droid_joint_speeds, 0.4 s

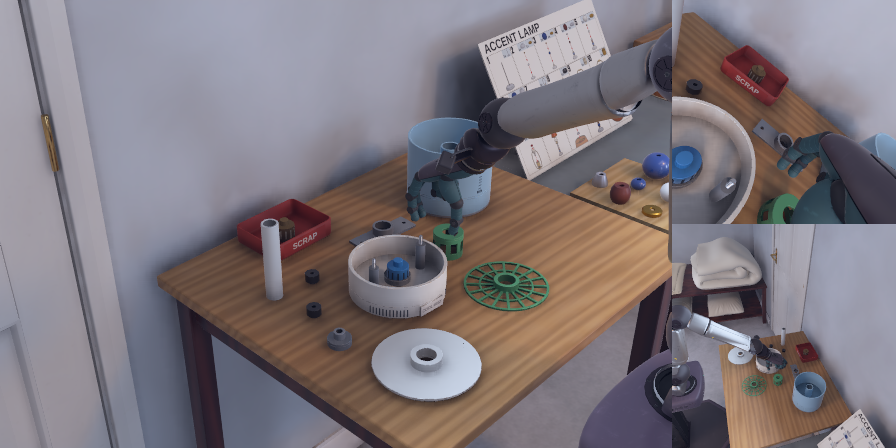R joints 4 16 -5 106 18 23 -23, 561 -42 87, -1 0 -100, 100 0 -1, 61, tips 15 9 124, 24 85 125, 6 85 125, -10 41 66, -21 39 60. Torso joints 488. Base. Camera -273 967 867, 63 -59 -52, -69 -72 -2

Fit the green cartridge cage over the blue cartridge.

[0.22, 0.09, 0.11, -0.02, 0.17, -0.04, -0.28, 0.37, 0.000, 0.000, 0.000, 0.000, 0.000, 0.000, 0.000, 0.000, 0.000, 0.000, 0.000, 0.000, 0.000, 0.000, 0.000, 0.000, 0.000, 0.000, 0.000]
